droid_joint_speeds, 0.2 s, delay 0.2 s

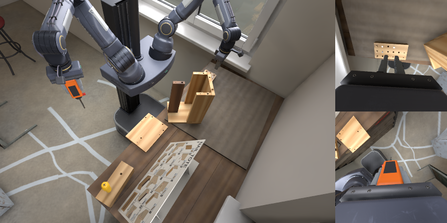R joints 10 -31 -34 101 -32 91 -17, 102 -500 354, 0 0 -100, -50 -86 0, 42. L joints 22 28 37 101 -41 68 35, 447 210 203, -2 3 -100, 4 -100 -3, 18. Torso joints 590. Base. Camera 653 -681 970, -26 47 -84, 79 60 9

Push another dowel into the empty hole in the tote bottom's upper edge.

[0.00, 0.00, 0.00, 0.00, 0.00, 0.00, 0.00, 0.71, 0.32, 0.15, -0.27, 0.18, -0.24, -0.55, -0.12, 0.84, 0.000, 0.000, 0.000, 0.00]
